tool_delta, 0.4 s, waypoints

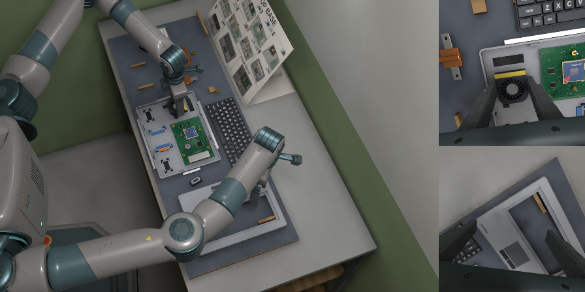R 143 1540 703, 0 100 0, -35 0 -94, 128. L -125 1631 1040, 1 100 0, 34 0 -94, 55. Base. Camera 2510, 1 88 48, 100 -1 0

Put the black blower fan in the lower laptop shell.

R500500500 L500499502500500500515 B500500500
